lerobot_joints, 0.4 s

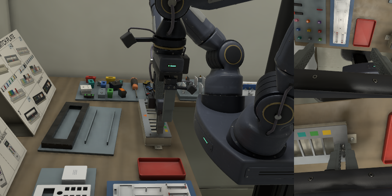R joints -9 50 37 119 -60 53 90, 318 8 62, 0 -1 -100, 0 100 -1, 8. L joints -22 2 -17 109 -21 72 13, 362 250 255, 0 0 -100, 0 -100 0, 110. Torso joints 506. Base. Camera 481 869 529, -12 -91 -38, -99 10 7
{"right_j1.pos": -9.0, "right_j2.pos": 49.8, "right_j3.pos": 37.1, "right_j4.pos": 118.7, "right_j5.pos": -59.6, "right_j6.pos": 52.9, "right_j7.pos": 89.9, "right_grip.pos": 7, "left_j1.pos": -22.5, "left_j2.pos": 1.9, "left_j3.pos": -16.9, "left_j4.pos": 109.4, "left_j5.pos": -20.5, "left_j6.pos": 72.0, "left_j7.pos": 12.5, "left_grip.pos": 100, "t1.pos": 505.7, "forward.pos": 0.0, "left.pos": 0.0, "turn_left.pos": 0.0}

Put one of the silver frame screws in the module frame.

{"right_j1.pos": -9.1, "right_j2.pos": 50.6, "right_j3.pos": 35.9, "right_j4.pos": 119.3, "right_j5.pos": -61.4, "right_j6.pos": 51.0, "right_j7.pos": 91.1, "right_grip.pos": 0, "left_j1.pos": -22.5, "left_j2.pos": 1.9, "left_j3.pos": -16.9, "left_j4.pos": 109.4, "left_j5.pos": -20.5, "left_j6.pos": 72.0, "left_j7.pos": 12.5, "left_grip.pos": 100, "t1.pos": 505.7, "forward.pos": 0.0, "left.pos": 0.0, "turn_left.pos": 0.0}
